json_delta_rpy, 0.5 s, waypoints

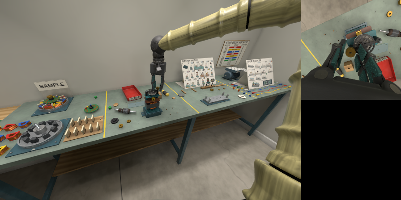R 681 -223 203, 0 -1 -100, 56 83 -1, 34. Base. Head -15 33. Camera 136 -24 478, 81 -22 -54, -27 -96 0

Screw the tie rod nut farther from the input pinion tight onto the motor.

{"arm": {"position": {"x": 0.5, "y": -0.2, "z": -1.3}, "rotation": {"roll": 0.5, "pitch": 0.5, "yaw": 62.6}}, "base": {"forward": 0.1, "left": 0.0, "turn_left": 0.0}, "head": {"pan": -0.1, "tilt": 0.0}}
